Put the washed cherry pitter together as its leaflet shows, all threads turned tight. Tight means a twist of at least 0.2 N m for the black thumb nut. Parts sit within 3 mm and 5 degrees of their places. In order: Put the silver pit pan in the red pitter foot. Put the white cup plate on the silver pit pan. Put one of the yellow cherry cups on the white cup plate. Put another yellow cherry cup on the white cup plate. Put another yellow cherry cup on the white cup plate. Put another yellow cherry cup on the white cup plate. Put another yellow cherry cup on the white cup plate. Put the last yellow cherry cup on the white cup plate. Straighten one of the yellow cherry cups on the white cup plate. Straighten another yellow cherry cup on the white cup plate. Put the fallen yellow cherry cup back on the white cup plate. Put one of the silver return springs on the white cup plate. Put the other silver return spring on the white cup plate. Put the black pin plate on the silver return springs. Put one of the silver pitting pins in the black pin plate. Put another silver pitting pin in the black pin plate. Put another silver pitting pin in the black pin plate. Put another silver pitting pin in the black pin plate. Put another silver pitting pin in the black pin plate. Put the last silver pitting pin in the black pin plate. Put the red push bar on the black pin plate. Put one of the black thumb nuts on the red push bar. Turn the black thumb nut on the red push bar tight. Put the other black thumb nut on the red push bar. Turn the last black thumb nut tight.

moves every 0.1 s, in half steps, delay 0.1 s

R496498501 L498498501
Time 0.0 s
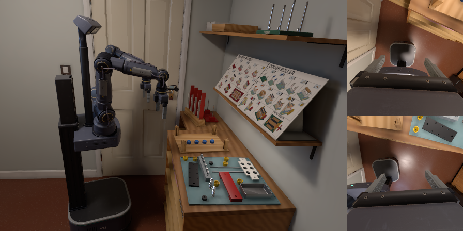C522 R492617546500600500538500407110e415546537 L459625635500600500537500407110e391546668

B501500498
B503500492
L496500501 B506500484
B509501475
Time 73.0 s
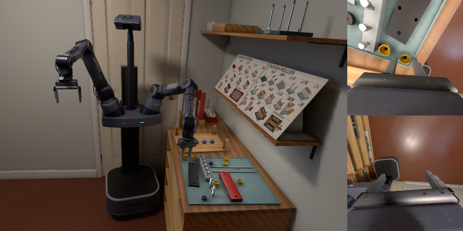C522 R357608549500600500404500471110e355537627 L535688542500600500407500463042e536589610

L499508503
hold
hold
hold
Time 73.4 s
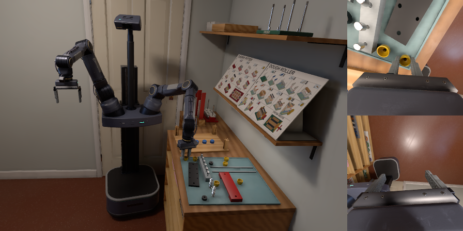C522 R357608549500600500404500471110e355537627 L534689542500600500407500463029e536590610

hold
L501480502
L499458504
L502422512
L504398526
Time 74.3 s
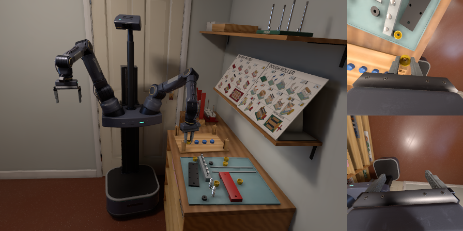C522 R357608549500600500404500471110e355537627 L538662554500600499407500463029e537572623

L532444624e493432607
L532446622e480436606
L533446626e467438606
L534444628
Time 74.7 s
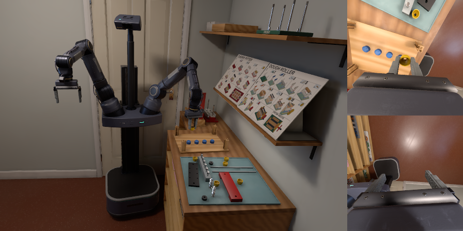C522 R357608549500600500404500471110e355537627 L546648583500600499407500462029e534554652

L533446626
L532446624
L532446624502502499500
L533444626
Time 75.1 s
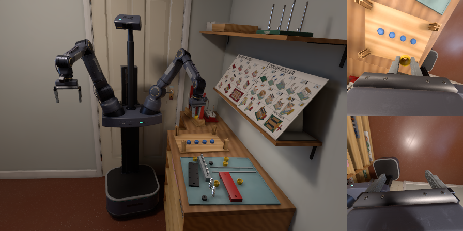C522 R357608549500600500404500471110e355537626 L553637609500600500407500463029e518542670

L532446624
L532444624
L534444628
L533444626
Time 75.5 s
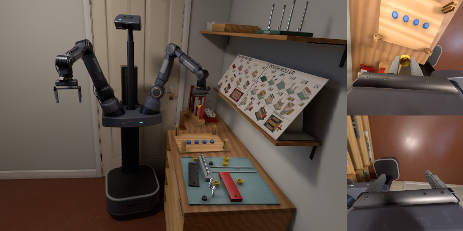C522 R357608549500600500404500471110e355537626 L560625635500600500407500463029e500535675

L534446623
L532446624
L532446624
L535446625
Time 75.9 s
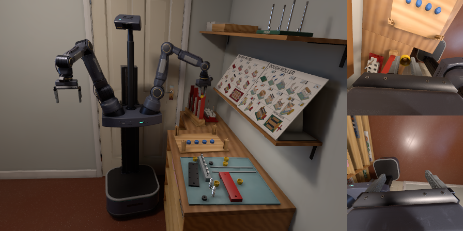C522 R357608549500600500404500471110e355537626 L567614661500600500407500463029e493533674

L540456622
L548470615
L564494605
L578518596
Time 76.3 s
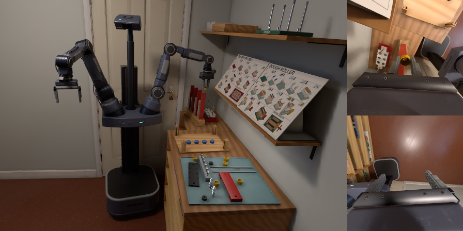C522 R357608549500600500404500471110e355537626 L576607682500600500407499463029e498534673

L586544594
L582564589e599550526
L572580590
L563590589499500498490
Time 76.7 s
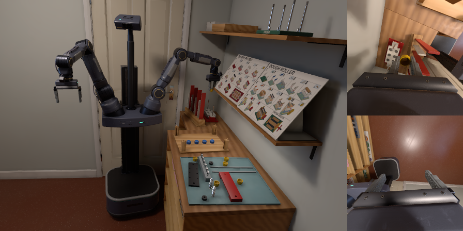C522 R357608549500600500404500471110e355537626 L595619704499600500407499463028e523545678

L554600581
L545602572
L532594553
L524584534
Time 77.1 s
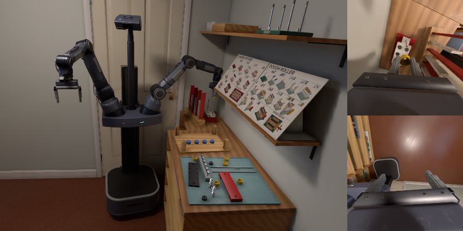C522 R357608549500600500404500471110e355537626 L604638718499600499407499463028e535556685

L515574520
L509572514
L505572509
L502570506
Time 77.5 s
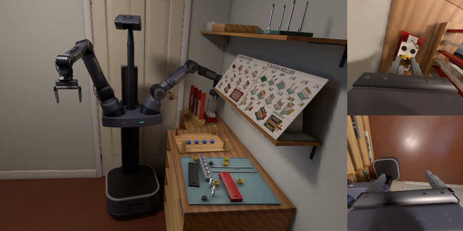C522 R357608549500600500404500471110e355537626 L607656723500600499407499463028e543567690

L501572502
L498572501
L497562499
L498544501
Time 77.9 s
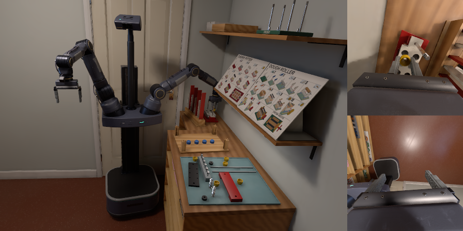C522 R357608549500600500404500471110e355537626 L607671723500600499407499463028e547574691

L498522501
L498506501
hold
hold
hold
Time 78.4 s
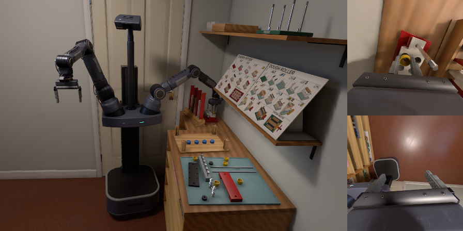C522 R357608549500600500404500471110e355537626 L607674723500600499407500463028e548576692

hold
L497496499
hold
L497498499
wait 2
L498502501500498500500
L500506500
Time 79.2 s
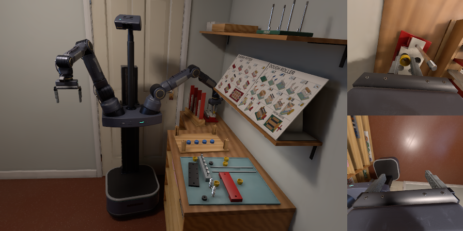C522 R357608549500600500404500471110e355537626 L607674723500600499407500463028e548575692

L500512500
L498514501
L498514501
L498512501
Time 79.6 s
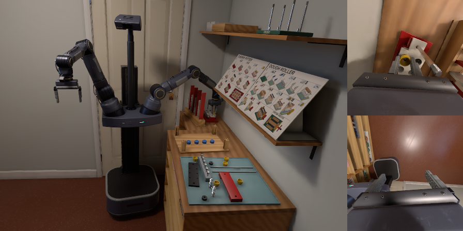C522 R357608549500600500404500471110e355537626 L608676723500600499407500463028e549577692

hold
L498514501
hold
hold
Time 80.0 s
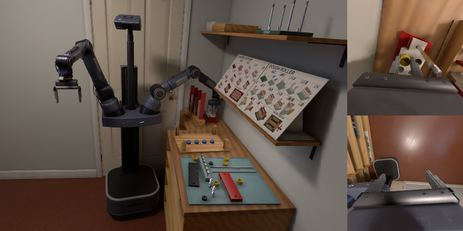C522 R357608549500600500404500471110e355537626 L608676723500600499407500463028e549577692

L498506501
L498498501
L498490501
L498484501
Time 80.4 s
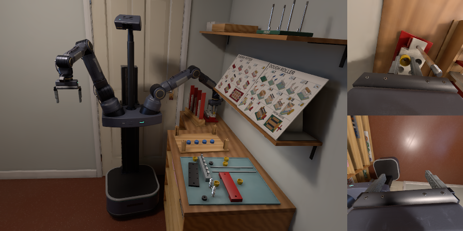C522 R357608549500600500404500471110e355537626 L608676723500600499407499463028e548577692

L496486501
L498492501
hold
hold
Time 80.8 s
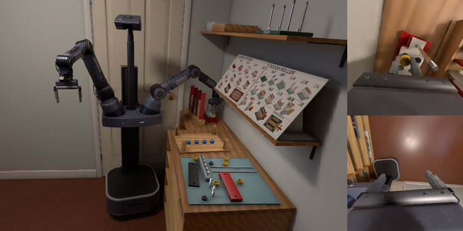C522 R357608549500600500404500471110e355537626 L608674723500600499407500462028e548576692

L500502500
L500506500
L500512500
L498514501
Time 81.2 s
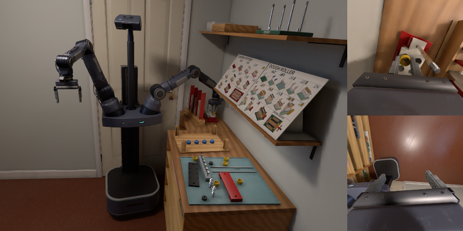C522 R357608549500600500404500471110e355537626 L608675723500600499407500463028e549577692

L498514501
L498510501
L498504501
hold
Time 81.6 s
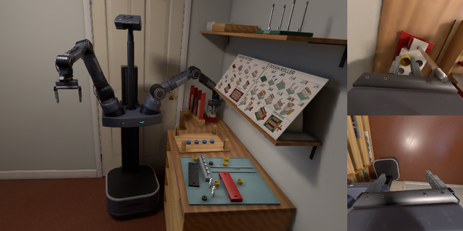C522 R357608549500600500404500471110e355537626 L608678723500600499407500463028e549578692

hold
hold
L498500501500500500510
L498500501500500500509
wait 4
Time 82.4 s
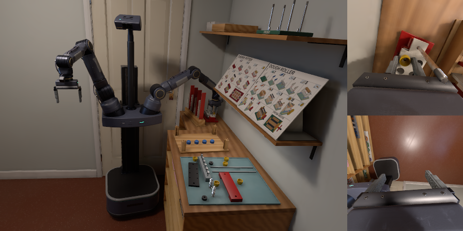C522 R357608549500600500404500471110e355537626 L608678723500600499407500463037e549578692

L497496499
L497480499
L500458500
L498422501
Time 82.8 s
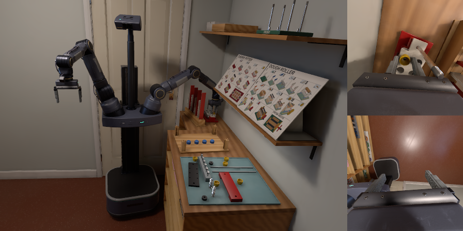C522 R357608549500600500404500471110e355537626 L608675723500600499407500463037e549577692

L497390497
L489372487
L483368474498498501505
L475374458498488501500
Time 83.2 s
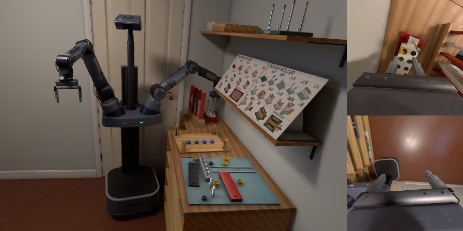C522 R357608549500600500404500471110e355537626 L606650720500600499408500462037e541563688

L469376445500478500500
L459386433500476500500
L454392425500476500500
L447404416500476500500
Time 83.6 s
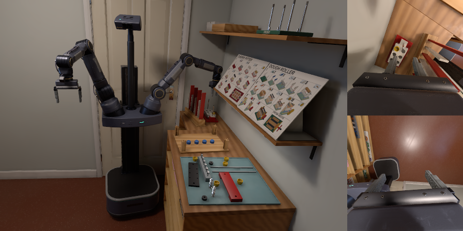C522 R357608549500600500404500471110e355537626 L600628709501600500414500449042e531552681

L441416410501476502500
L431436405499482503500
L425458400498488501500
L419478394498492501500
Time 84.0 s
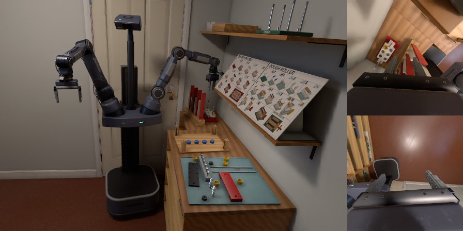C522 R357608549500600500404500471110e355537626 L585611687501600500423500436042e509538674

L419494388498494501500
L429512387501494502500
L440524381501492502500
L456536380498488501500
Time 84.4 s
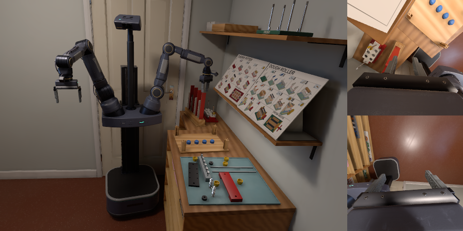C522 R357608549500600500404500471110e355537626 L569613663501600501426501432042e495534675

L468546378498482501500
L476554377499480503500
L481556378498482501500
L483558377498484501500
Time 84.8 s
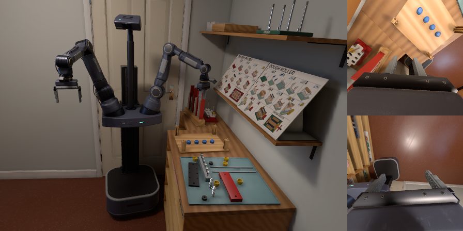C522 R357608549500600500404500471110e355537626 L564624637500600500435500424042e502536675

L483556379498484501500
L483558377498484501500
L483556377500484500500e590542460
L483556379500484500500
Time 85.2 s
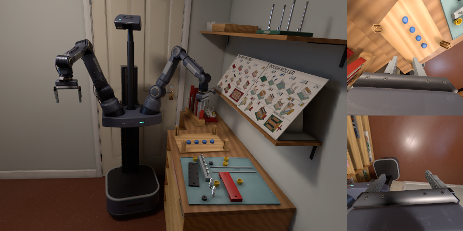C522 R357608549500600500404500471110e355537626 L560636611500600501444500417042e520542668

L484556381497482499500
L483556379497484499500
L483556379498484501500
L483556379500484500500
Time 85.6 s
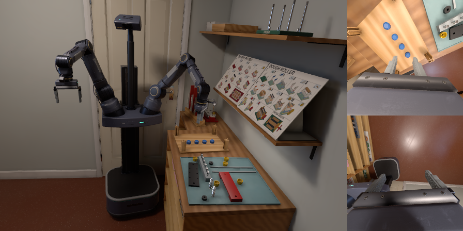C522 R357608549500600500404500471110e355537626 L557646588500600500453500412042e531551656

L483556379499482498500
L484554381497484499500e519570399
L484556381497484499500e510576398
L485556391500482500500e499578401
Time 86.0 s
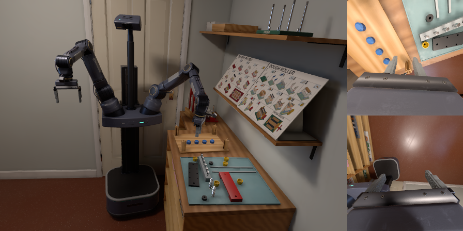C522 R357608549500600500404500471110e355537627 L553659562500600500464500407042e538565634

L487558403500482500500
L493566427
L497570453497496499500
L501562477
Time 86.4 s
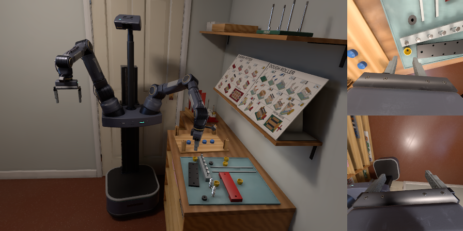C522 R357609549500600500404500471110e355537627 L550672543499600501473501404042e537581615

L499548492
L503524501
L501506504
hold
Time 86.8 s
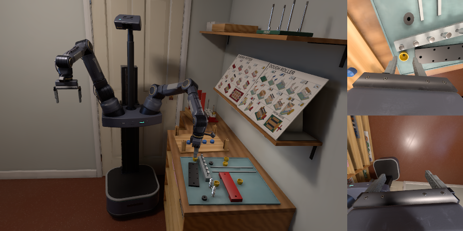C522 R357608549500600500404500471110e355537627 L550681541500600500473500404042e536588611

hold
hold
hold
L501498502
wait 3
L499514504
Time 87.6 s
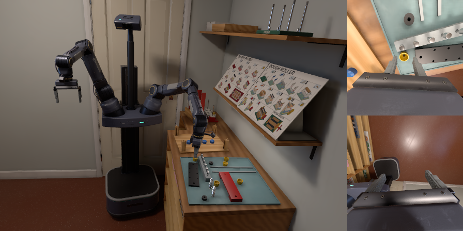C522 R357608549500600500404500471110e355537627 L550681541500600500473500404042e536588611

L498530507
L498536507
L499532504500500500478
L501522504
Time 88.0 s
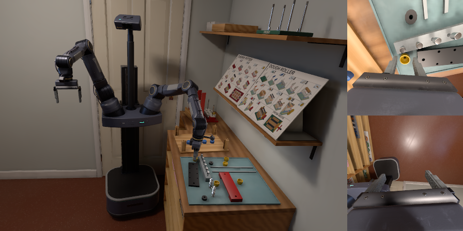C522 R357608549500600500404500471110e355537627 L550687542500600500473500404042e537590610

hold
L499500503
hold
hold
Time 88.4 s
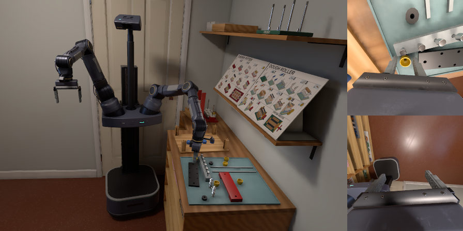C522 R357608549500600500404500471110e355537627 L550689542500600500473500404039e537592610

hold
hold
hold
L501480502
L501456504
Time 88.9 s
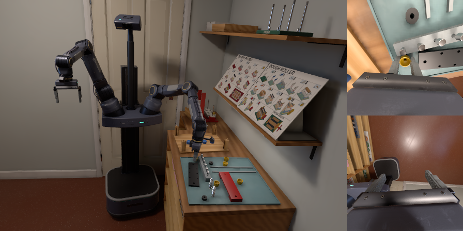C522 R357608549500600500404500471110e355537627 L550689542500600500473500404029e537592609

L501424515e502456525
L504404530e506438542
L509404560e508424563
L516416587e507420580
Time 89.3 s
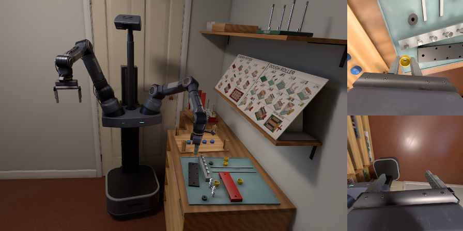C522 R357608549500600500404500471110e355537627 L551672546500600499473500404029e538578619

L520428611e507420597
L521438622e500424601
L524440629e491426606
L522442630e479432604
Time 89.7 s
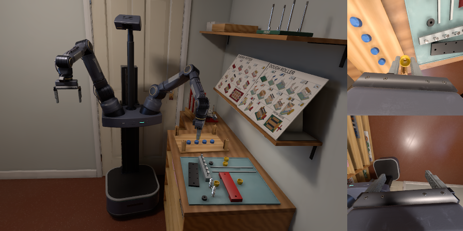C522 R357608549500600500404500471110e355537627 L555658569500600499473499404029e538562640

L522440630e468436601
L524440629
L524440629
L524442629
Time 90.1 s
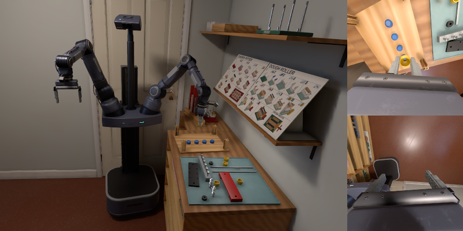C522 R357608549500600500404500471110e355537626 L560646596500600499473499404029e529548660

L522440632
L522442625
L524442629
L524442629
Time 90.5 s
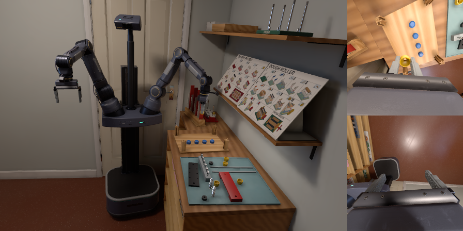C522 R357608549500600500404500471110e355537626 L565633622500600500473499404029e513539672

L521442628
L522440630
L523442627
L524442629
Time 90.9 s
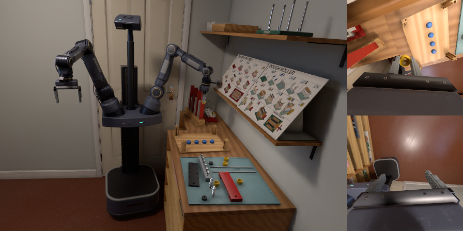C522 R357608549500600500404500471110e355537626 L570621649500600499473499404029e501535675

L525446627502502499500
L527450628
L535466632
L544484633
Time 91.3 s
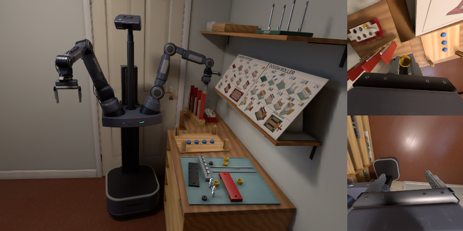C522 R357608549500600500404500471110e355537626 L576610676500600500473500404029e501535674

L551506629
L554524625
L555542623
L554556619e587554539
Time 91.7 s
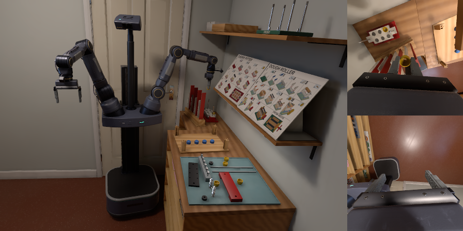C522 R357608549500600500404500471110e355537626 L585611699499600500473499404029e513539675

L549570610
L545580605
L543588598
L540596594
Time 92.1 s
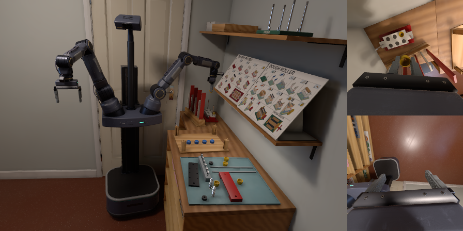C522 R357608549500600500404500471110e355537626 L597627725499600500472499404029e534556687

L531594576
L523588556
L516576535
L511572526
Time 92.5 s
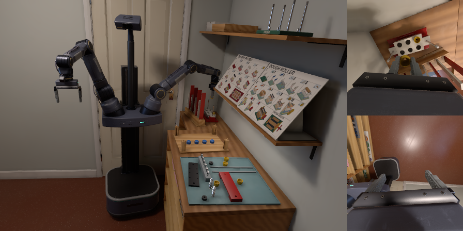C522 R357608549500600500404500471110e355537626 L603644739499600500472500404029e542568694

L508570518
L505572515
L503572509
L502570506
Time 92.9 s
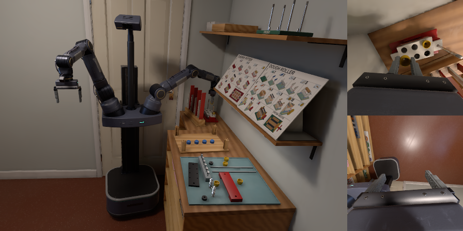C522 R357608549500600500404500471110e355537626 L605660744500600500473500404029e546578699

L500560500
L497548499
L498524501
L498506501
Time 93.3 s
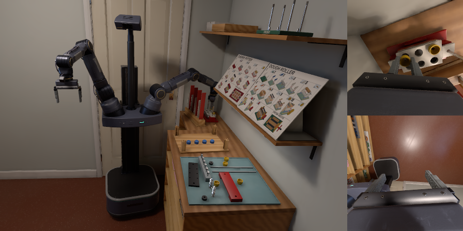C522 R357608549500600500404500471110e355537626 L606674745500600500473500404029e549585701

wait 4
L497498499
hold
L497498499
hold
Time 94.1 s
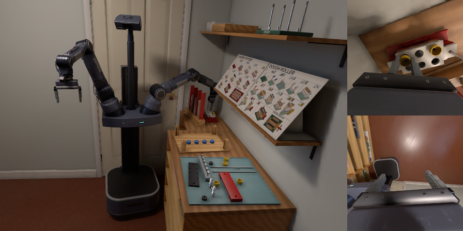C522 R357608549500600500404500471110e355537626 L606674745500600500473500404029e549585701

hold
L497500499
L497504499
L497510499499500498500
L498514501
L498512501
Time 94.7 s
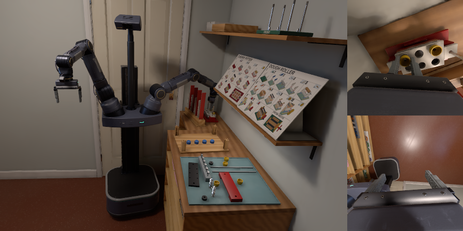C522 R357608549500600500404500471110e355537626 L605676744500600500473500404029e549585701

L498510501
L498512501
hold
hold
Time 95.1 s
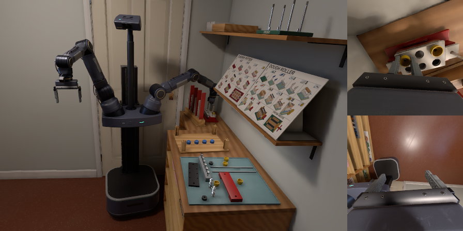C522 R357608549500600500404500471110e355537626 L605676744501600499472500404028e549585701

L498504501
L498496501
L498488501
L498482501
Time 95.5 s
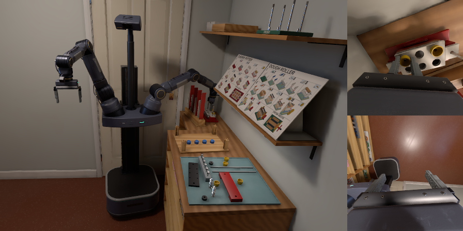C522 R357608549500600500404500471110e355537626 L605676745500600500473500404028e548585701

L497486499
hold
hold
hold
